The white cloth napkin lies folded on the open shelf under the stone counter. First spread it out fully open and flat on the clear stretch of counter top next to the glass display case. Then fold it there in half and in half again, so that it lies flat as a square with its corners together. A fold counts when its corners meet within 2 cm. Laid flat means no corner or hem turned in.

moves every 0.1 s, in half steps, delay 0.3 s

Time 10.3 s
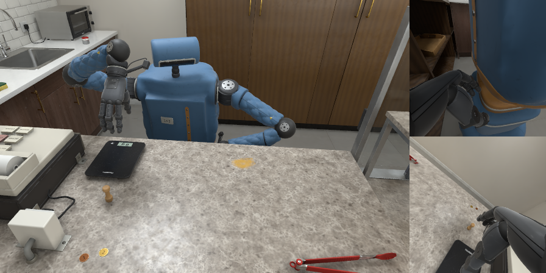C535 R430614433500600500490500400096t517487622i529606624m506607625r482607621e371598494 L498734534508580560599486504051t517487624i527419625m506419624r487460566e588661498

L447538420469500496500e454544476
L430536408465496499500e446550479
L417530398462488500500e440558483
L406520388462480502500e434562489
L401510381461474504500e429566496
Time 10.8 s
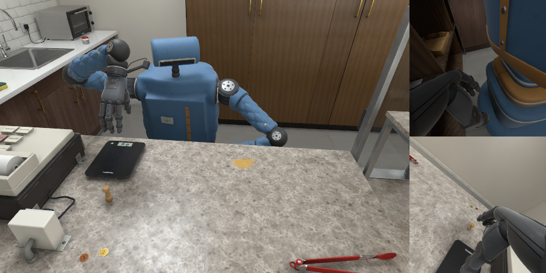C535 R430614433500600500490500400096t517487622i529606624m506607625r482607621e371598495 L487745515513591538598484506051t517487624i527419625m506419624r487460566e579670492

L400498377464466506500e425568505
L405490377468456507500e423568513
L419484379472450507500e424566522
L436482387479444508500e425562529
L456484396485442509500e427556534
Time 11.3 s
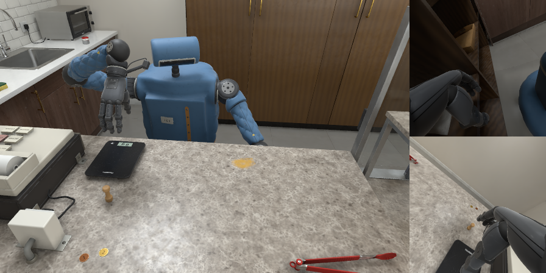C535 R430614433500600500490500400096t517487622i529606624m506607625r482607621e371598495 L461750481506599509594491534051t517487624i527419625m506419624r487460566e560687490

L477490408490440507500e431550539
L494500422496442505500e436544539
L506508439498446504500e442536539
L514512456499452502500e447528537
L519516469503458499500e454522532
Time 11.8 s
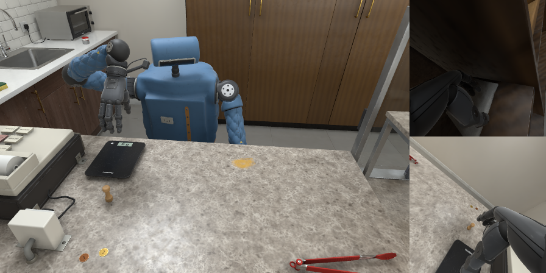C535 R430614433500600500490500400096t517487622i529606624m506607625r482607621e371598495 L448747452499600497564503577051t517487624i527419625m506419624r487460566e540703497

L518516480504466500500e464516525
L515514487503474499500e474512519
L511508494501484498500e482506511
hold
L502498501500498500500
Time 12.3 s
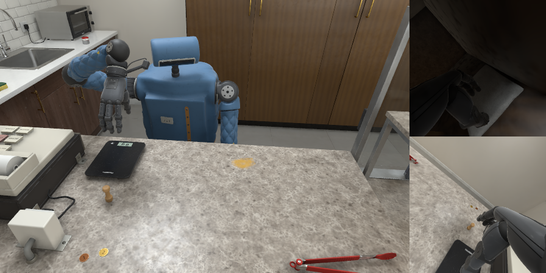C535 R430614433500600500490500400096t517487622i529606624m506607625r482607621e371598495 L452751442499600500529500596051t517487624i527419625m506419624r487460566e527710507

L501498503
hold
hold
hold
hold
L501496503
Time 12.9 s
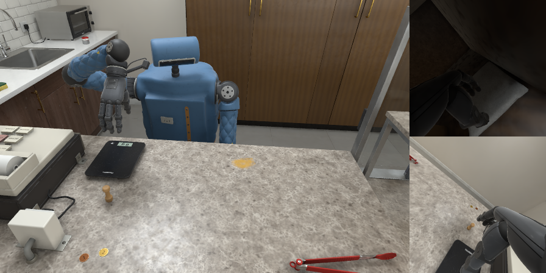C535 R430614433500600500490500400096t517487622i529606624m506607625r482607621e371598495 L453752441500600500524500597051t517487624i527419625m506419624r487460566e525711509

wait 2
L502500501
L500508496
L499520493
L497530488
L497534488
L498524490
L498514495
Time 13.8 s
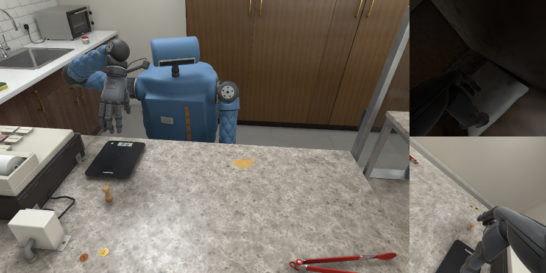C535 R430614433500600500490500400096t517487622i529606624m506607625r482607621e371598495 L453754441500600500524500597051t517487624i527419625m506419624r487460566e525711508

hold
hold
L502498501
hold
hold
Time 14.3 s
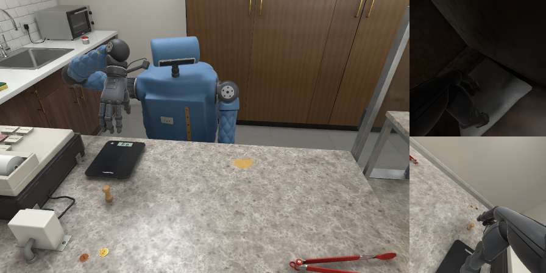C535 R430614433500600500490500400096t517487622i529606624m506607625r482607621e371598495 L452761438500600500524500597051t517487624i527419625m506419624r487460566e523711508

L501502503
L499506502
L499508502
L500508500
L501508503
L501506503
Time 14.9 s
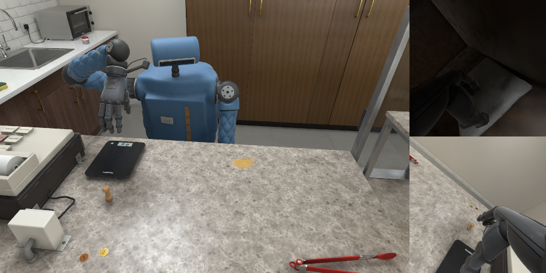C535 R430614433500600500490500400096t517487622i529606624m506607625r482607621e371598495 L453762438500600500524500597051t517487624i527419625m506419624r487460566e522711508

L501508503
L500508500
L501498503
L501496503i500499500m500499501
Li500499500
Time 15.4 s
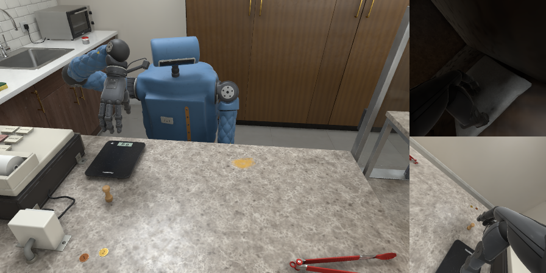C535 R430614433500600500490500400096t517487622i529606624m506607625r482607621e371598495 L452765438500600500524500597051t517487623i527420625m506419624r487460566e522711509

Lt500501500
hold
hold
hold
L502500501m500499500
L502502501t500498500i500502500m500501500
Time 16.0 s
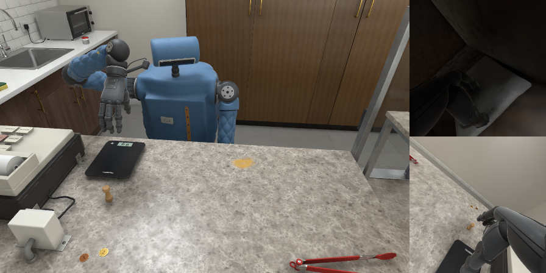C535 R430614433500600500490500400096t517487622i529606624m506607625r482607621e371598495 L452764438500600500524500597052t517487623i527419625m506419625r487460566e522711509

L501504503t500496500m500502500
L501504503t501482497i499508499m500508498r500500498
Lt502468493i499515498m500515496r500500497
Lt503464489i498519497m500518495
L501504503t503473490i499518496m500516496r500500497
Lt502487496r500500497
Lt500499501i499507499m500505500r500500497
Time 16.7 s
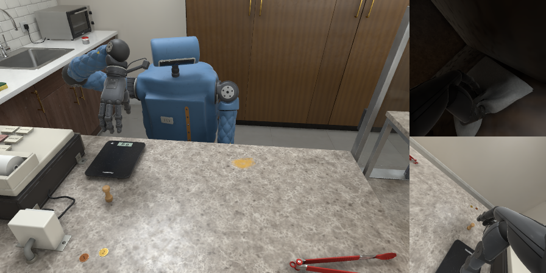C535 R430614433500600500490500400096t517487622i529606624m506607625r482607621e371598495 L452765438500600500524500597017t518464620i526430623m506431622r487460564e522711509

L503502503t499502502i500505500m500504501r500500497
L503504503i500506500
Lt499500501m500504500r500499497
Lt501488496i499511497m500509497r500499498
Lt502480491i499514495m500512495r500499499
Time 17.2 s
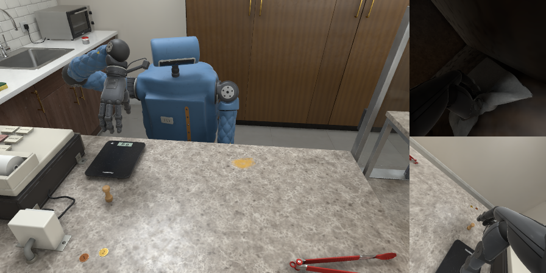C535 R430614433500600500490500400096t517487622i529606624m506607625r482607621e371598495 L452765438500600500524501597000t519455618i525438623m506440622r487460560e522711509

Lt503479489i499516494m500513494r500499499
Lt503478489
Li499517494m500513494r500499499
L503504503
Lt503477488i498518493m500514493
hold
Li498519493m500514493
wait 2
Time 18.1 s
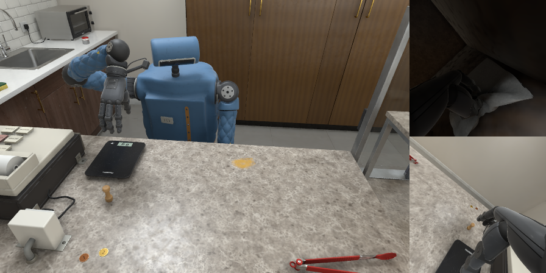C535 R430614433500600500490500400096t517487622i529606624m506607625r482607621e371598495 L452765438499600499524501597000t519455620i525440624m506443623r486457556e522711509

Lt503475487m500514492
L504504506
L514492522506502507500i498519492m500515492
L529472542513502515500
L541452559518500524500i498520492
L548444568520502529500t503474486m500514493
L543450564519502526500
L533460548515502520500i498520492
L527466541512502517500m500514492
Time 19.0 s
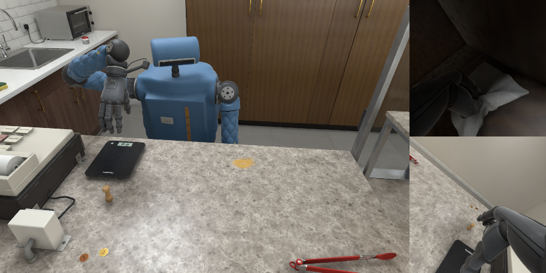C535 R430614433500600500490500400096t517487622i529606624m506607625r482607621e371598495 L457759446489599507525495597000t519455620i525440625m506445623r486457556e531714514

L528466539512502517500e547492517
L535460549514502522500t503473485i498521491e560488523
L542450561519502526500
L541452559517504525500
L532458546512504521500
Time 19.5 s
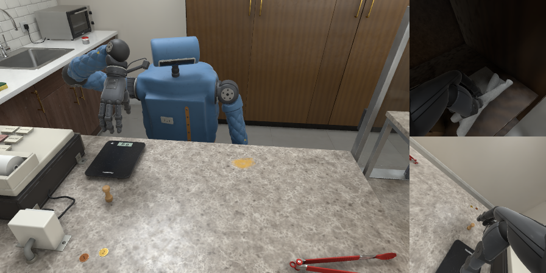C535 R430614433500600500490500400096t517487622i529606624m506607625r482607621e371598495 L466749460470593521528488595000t519456621i525440625m506446623r486457556e548714523

L526464539512502517500
L526466539512502517500
L534458546514504522500
L542448557516506527500
L539448553513506524500
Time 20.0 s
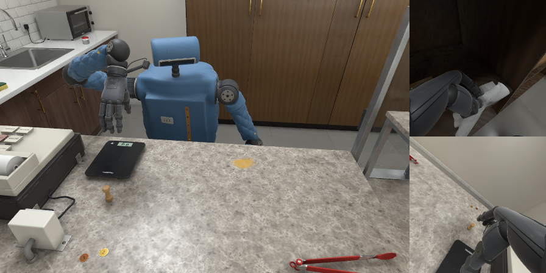C535 R430614433500600500490500400096t517487622i529606624m506607625r482607621e371598495 L474738473453582532533482593000t518456621i525441625m506446623r486457556e564709532

L531456543510506520500m500514492
L525462536509504518500
L526464534509504518500
L534450545511508523500
L545434556513510528500e551440543
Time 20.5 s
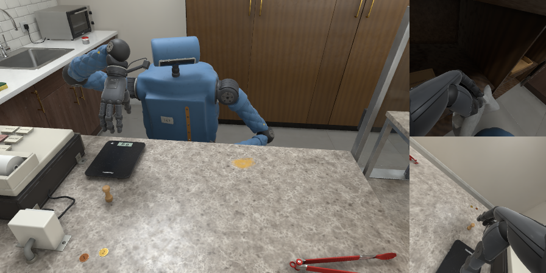C535 R430614433500600500490500400096t517487622i529606624m506607625r482607621e371598495 L484724487438565544542479589000t518455620i525441625m506446623r486457556e580699542

L548424558514512533500e543440551
L547420555511514534500e526454554
L544414549507516532500e509474553
L541414545505516531500e496490547
L532424535503516528500e494498528
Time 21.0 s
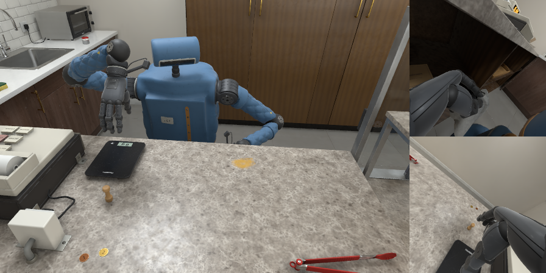C535 R430614433500600500490500400096t517487622i529606624m506607625r482607621e371598494 L494709500429544555552481583000t518455620i525441625m506446623r486457556e592684553

L524438524499514522500
L519446516498512519500
L517446515499512517500
L516428512495516520500
L517406510489520524500
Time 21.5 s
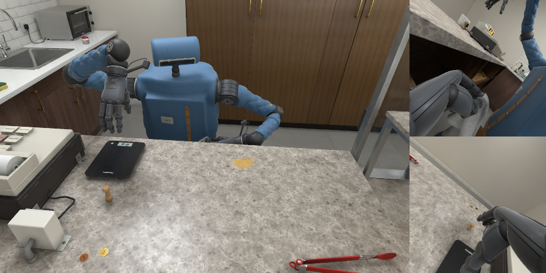C535 R430614433500600500490500400096t517487622i529606624m506607625r482607621e371598495 L504687510428524565566494575000t518455620i525441625m506446623r486457556e593680564

L512394503485520524500
L505390494480518519500e516494422
L496390480476514513500e525474399
L486390469474510508500e529454385
L481404465478504501500e527438394
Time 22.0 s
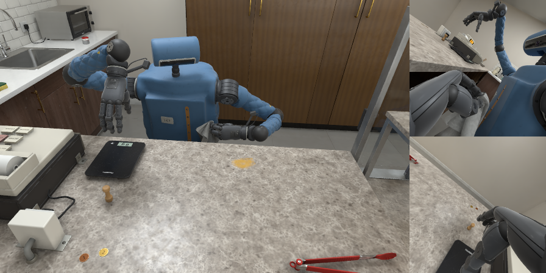C535 R430614433500600500490500400096t517487622i529606624m506607625r482607621e371598494 L509666513435517574576513564000t518455620i525441625m506446623r486457556e593682558

L481420465481500498500e529418419
L482430467484498497500e527402437
L483442470485494493500
L485454471488492492500e510432465
L487460472488490492500e497464463
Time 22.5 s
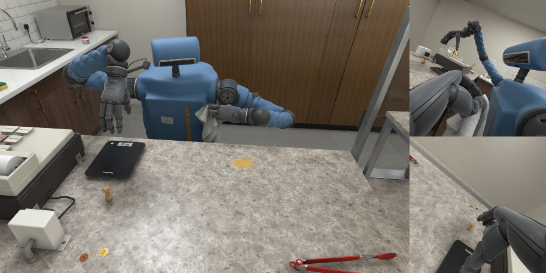C535 R430614433500600500490500400096t517487622i529606624m506607625r482607621e371598494 L506640505441531574580530552000t518455620i525441625m506446623r486457556e600668532

L488460473488490492500e488490455
L487458470486490491500e478506439
L486456458484486486500e467512423
L486456449483482484500e461506418
L488464455484482486500e469494437
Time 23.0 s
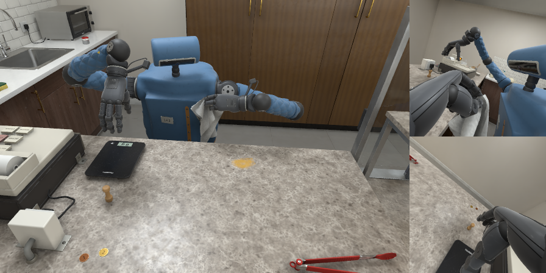C535 R430614433500600500490500400096t517487622i529606624m506607625r482607621e371598495 L502628496439544566579530553000t518455620i525441625m506446623r486457556e602653521

L493474464488486488500
L495480467490486489500
L496480465488484488500
L495480454485480484500
L496480441485476480500
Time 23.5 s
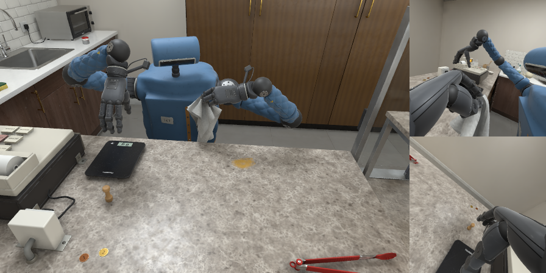C535 R430614433500600500490500400096t517487622i529606624m506607625r482607621e371598495 L500620484438558552576528559000t518455620i525441625m506446623r486457556e594652504

L497482435485474480500
L500484434483472479500
L502488435483472479500
L502490439485474480500
L502494448488478483500
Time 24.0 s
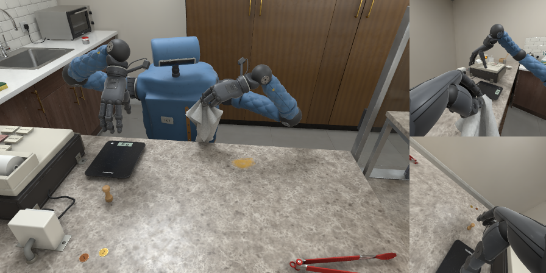C535 R430614433500600500490500400096t517487622i529606624m506607625r482607621e371598495 L499616470440573533568524569000t518455620i525441625m506446623r486457556e590644495

L501496459490480489500
L502498463490482489500
L502498463490484489500
L501500454491480487500
L504500444488474483500
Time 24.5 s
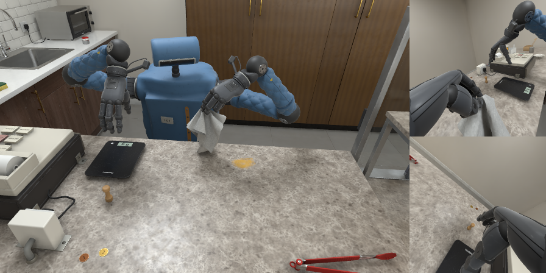C535 R430614433500600500490500400096t517487622i529606624m506607625r482607621e371598495 L501614452449585510554523581000t518455620i525441625m506446623r486457556e585637490

L504500438487472481500
L506502439486474483500
L503500464492484490500
L501498489497494497500
L499496502498498499500
